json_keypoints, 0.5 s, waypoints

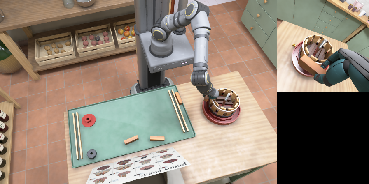R 481 108 170, -26 -9 -96, 48 85 -21, 6, tips 13 27 104, 13 52 105, 5 38 53. Base. Camera 942 -305 1128, -51 8 -85, 24 97 -5
{"arm": {"points": [512.0, 119.1, 285.1, 475.1, 97.4, 172.2, 487.4, 119.4, 166.9], "thumb": [12.8, 26.7, 104.3], "index": [12.8, 52.2, 105.3], "middle": [5.5, 38.1, 52.8]}, "base": [0.0, 0.0, 0.000]}

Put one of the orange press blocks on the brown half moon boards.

{"arm": {"points": [534.5, 202.0, 275.4, 502.9, 179.1, 161.5, 509.5, 197.5, 157.7], "thumb": [13.8, 39.6, 100.3], "index": [14.8, 38.7, 100.5], "middle": [5.4, 37.6, 53.4]}, "base": [0.0, 0.3, 0.000]}
